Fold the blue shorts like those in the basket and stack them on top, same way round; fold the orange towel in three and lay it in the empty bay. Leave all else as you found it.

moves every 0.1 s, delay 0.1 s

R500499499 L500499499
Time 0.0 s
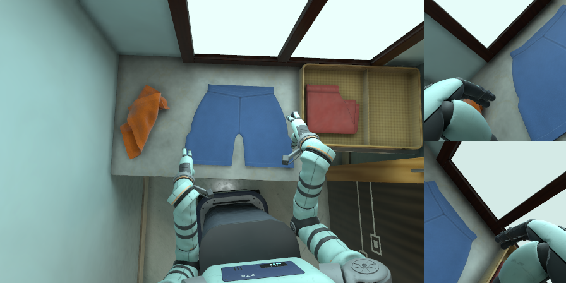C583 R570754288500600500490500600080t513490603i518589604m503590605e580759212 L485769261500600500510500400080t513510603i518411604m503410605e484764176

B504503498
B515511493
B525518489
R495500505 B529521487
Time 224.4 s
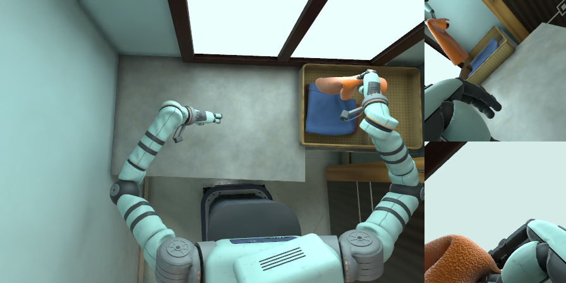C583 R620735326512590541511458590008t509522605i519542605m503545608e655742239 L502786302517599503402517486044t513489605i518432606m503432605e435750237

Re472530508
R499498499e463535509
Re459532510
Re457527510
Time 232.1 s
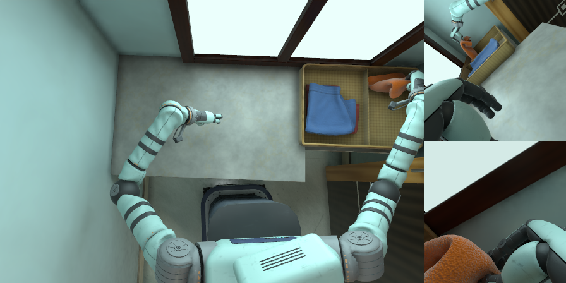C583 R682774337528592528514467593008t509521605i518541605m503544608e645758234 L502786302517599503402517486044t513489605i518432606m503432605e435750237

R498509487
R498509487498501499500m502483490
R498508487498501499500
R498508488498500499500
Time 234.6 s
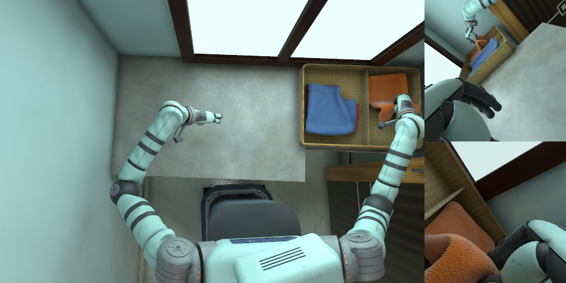C583 R680791319528595511515484597009t509520605i518540605m503543607e643766222 L502786302517599503402517486044t513489605i518432606m503432605e435750237

R498505488496500501500
R498506488495500500500
R498507489494500500500
R499509492494500501500
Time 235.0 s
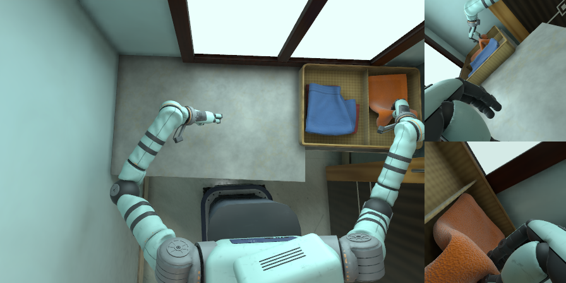C583 R679794314527596505516491598009t509520605i518539605m503543607e643767220 L502786302517599503402517486044t513489605i518432606m503432605e435750237

R499511496495500501500
R500512498496500501500
R500511500496500501500i496478486
R499509500497500500500
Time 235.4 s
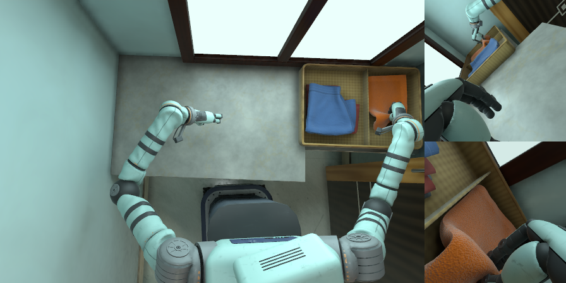C583 R679800312526597497516499599009t510520605i518539604m503543607e643767221 L502786302517599503402517486044t513489605i518432606m503432605e435750237

R499506500498500500500
hold
R500499499
hold
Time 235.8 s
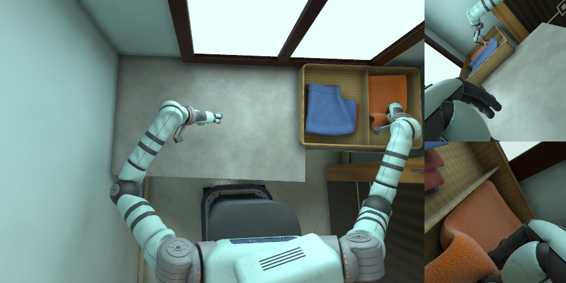C583 R679803312526597496516500599009t509519605i518539604m503543607e643767222 L502786302517599503402517486044t513489605i518432606m503432605e435750237

hold
hold
R499499499
hold
R500499499
hold
R500499499
hold
hold
R500499499
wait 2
R499499498t507543482
R499500496500499499500t506534488i498488493m501493495
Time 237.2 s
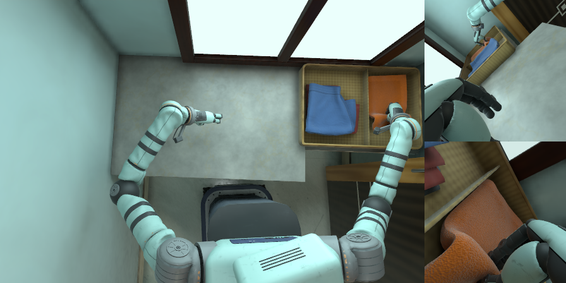C583 R679803312526597496516500599009t509519605i518539604m503543607e643767222 L502786302517599503402517486044t513489605i518432606m503432605e435750237

R499500495t503507500i500513503m500516501
R499499495t503482500i501535503m500536500
R499499496500500499500t503475499i500538500m500531499
R500500496t503474497i498530496m500524496
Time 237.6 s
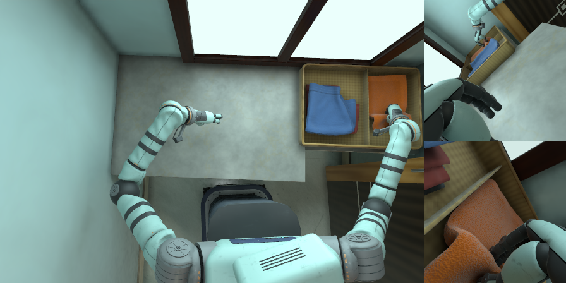C583 R679803310527596496515500599050t512508606i519569608m503571607e643768220 L502786301517599503402517486044t513489605i518432606m503432605e435750237

R500500495t501488498i499514497m500518495
R499499495t500497499i500504499m500514496
R499499496500500499500
R499499496
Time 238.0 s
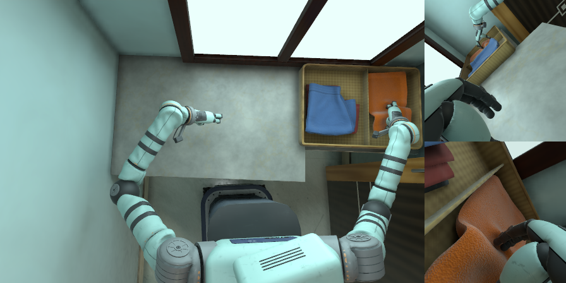C583 R679804309528596496515500599077t513496604i518583605m503588603e642768218 L502786302517599503402517486044t513489605i518432606m503432605e435750237

R499499495t500501500i500499500m500501500
R499499495500500499500m500495502
R499499495m500492503
R500499496m500492503
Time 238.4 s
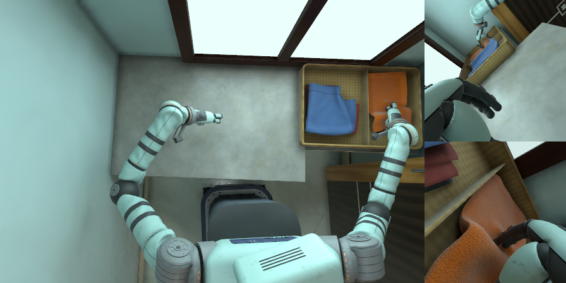C583 R679804307529596496515500599074t513497604i518582605m503587603e642769216 L502786302517599503402517486044t513489605i518432606m503432605e435750237

R500499496m500494502
R499499495500500499500
R499498495m500499500
R499498495m500501500
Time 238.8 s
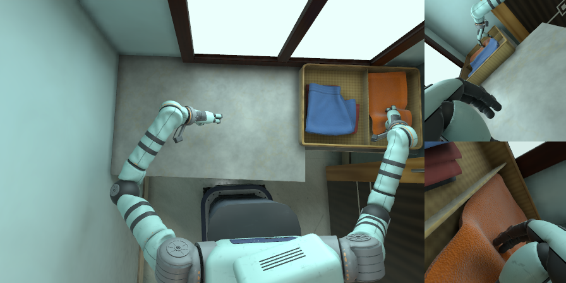C583 R679804305530595496515499599071t513497604i518582605m503580606e642770214 L502786302517599503402517486044t513489605i518432606m503432605e435750237

R499498495500500499500
R499498496
R500498496499500499500
R500499495
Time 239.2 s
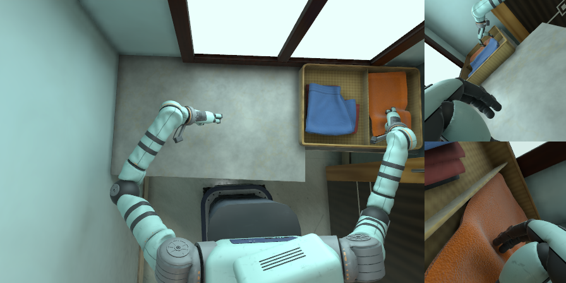C583 R679804304531595496515500599071t513497604i518582605m503581606e642770213 L502786302517599503402517486044t513489605i518432606m503432605e435750237

R499499495
R499498496500500499500
R499498496
R499498496
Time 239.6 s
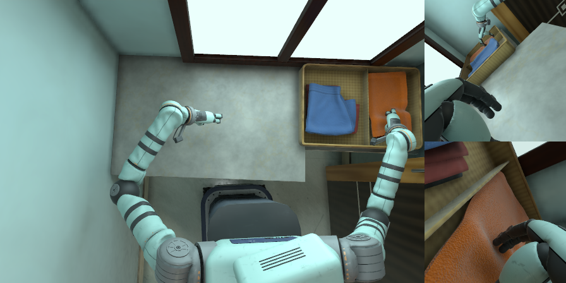C583 R679804302532595495515500599071t513497604i518582605m503581606e642770211 L502786302517599503402517486044t513489605i518432606m503432605e435750237

R499498497
hold
hold
R500494499t500498500i500502500m500502499
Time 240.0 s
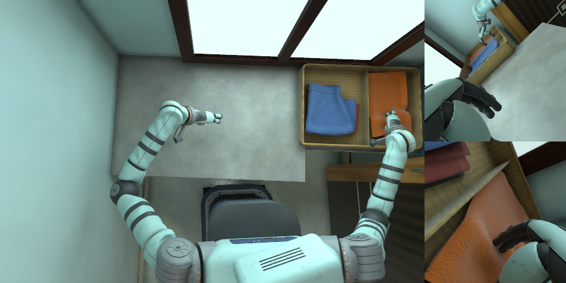C583 R679804301532595495515500599071t513497604i518582605m503581606e642771211 L502786302517599503402517486044t513489605i518432606m503432605e435750237

R499488499501501500500t500493499i500505500m500508500
R499482500t500493499i500506499m500508500
R499478500501501499500i500505499
R499476500502503500500
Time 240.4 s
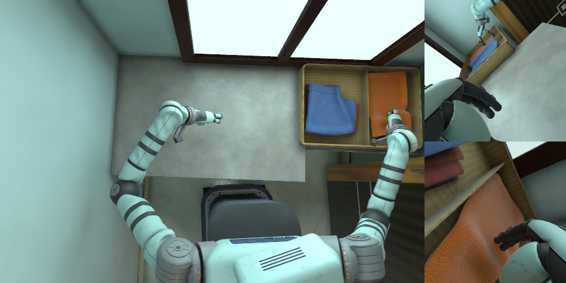C583 R678799302532595496516499599080t513491603i518587605m503589606e643770211 L502786302517599503402517486044t513489605i518432606m503432605e435750237

R498475499503504501500i500502499
R495476499503506501500
R492477499504508502500
R490478498505508503500
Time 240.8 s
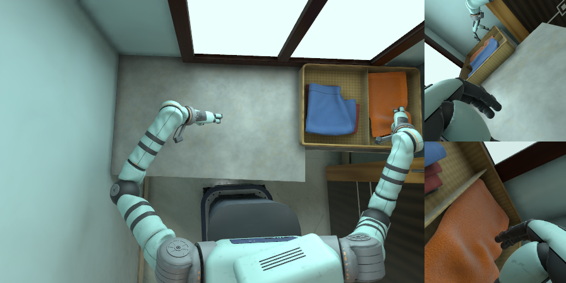C583 R676788302530595498525494597080t513490603i518589604m503589605e641771213 L502786302517599503402517486044t513489605i518432606m503432605e435750237

R488480498505508503500
R486481498505509503500
R485481497505509503500
R484482497505509503500
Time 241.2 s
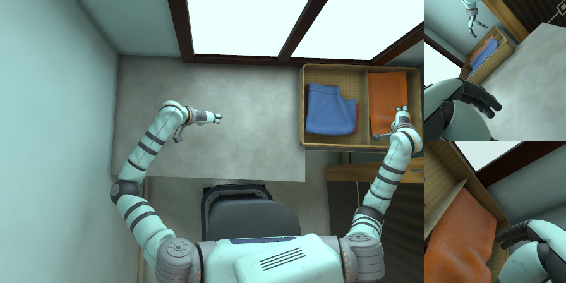C583 R670780301525597502538488592080t513490603i518589604m503590605e636773215 L502786302517599503402517486044t513489605i518432606m503432605e435750237

R484482497505510503500
R484483496506510503500
R484484495506510502500
R484485494505510502500
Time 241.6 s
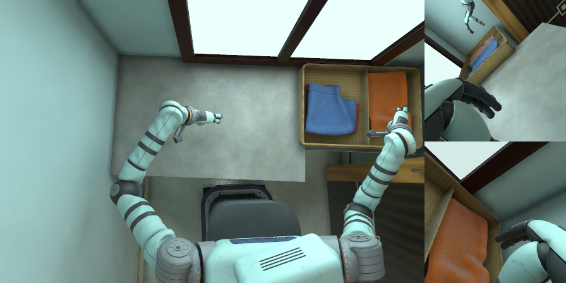C583 R664774300522597506550483585080t513490603i518589604m503590605e628776218 L502786302517599503402517486044t513489605i518432606m503432605e435750237

R483486494505510502500
R482487493505510502500
R481487492505510502500
R481489492505510502500e483503503
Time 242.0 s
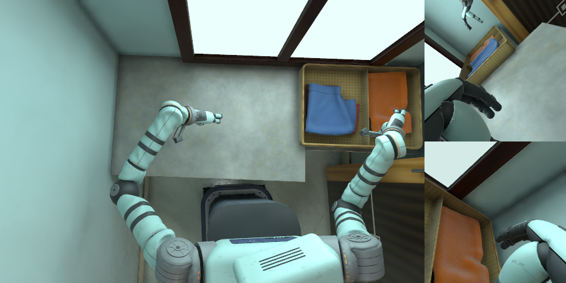C583 R656768297520597512565478573080t513490603i518589604m503590605e618779221 L502786302517599503402517486044t513489605i518432606m503432605e435750237

R481490492505510502500e490502500
R485493492504508502500e493501499
R489495494503506502500e495501499
hold
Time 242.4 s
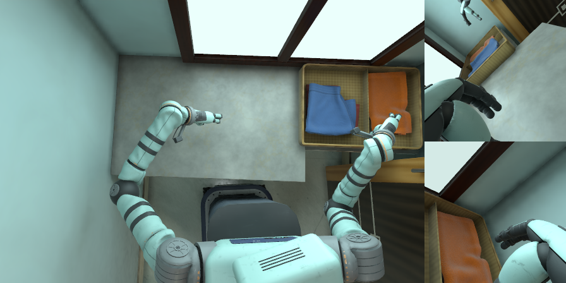C583 R649765295519597515573476564080t513490603i518589604m503590605e615779220 L502786302517598503402517486044t513489605i518432606m503432605e435750237

hold
R500499499500500500500
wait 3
Lt500504500i500496500m500496500
Lt500510500i500490500m500490500
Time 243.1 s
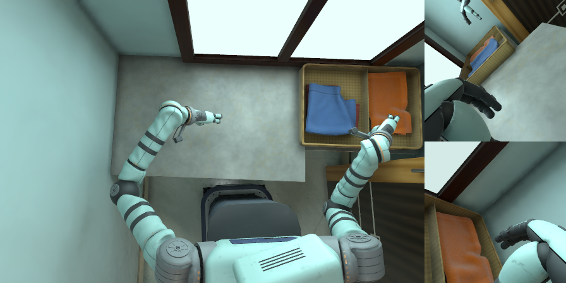C583 R648765294519597516574475562080t513490603i518589604m503590605e615779220 L502786302517598503402517486046t513490605i518431606m503431605e435750237

Lt500515500i500486500m500485500
Lt500517499i500487500m500483500
Li500491499m500488500
Li500494499
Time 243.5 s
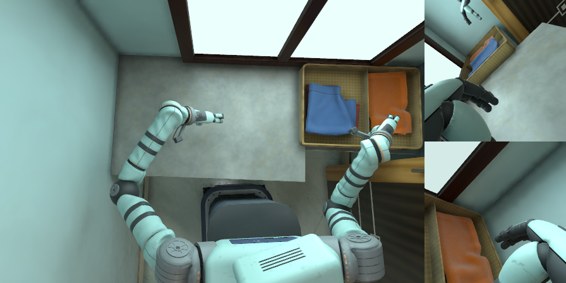C583 R648765294519597516574476562080t513490603i518589604m503590605e615779220 L502786302517598503402517486079t513507604i518415606m503414605e435750237

Lt500502499i500497499
Lm500499500
hold
hold
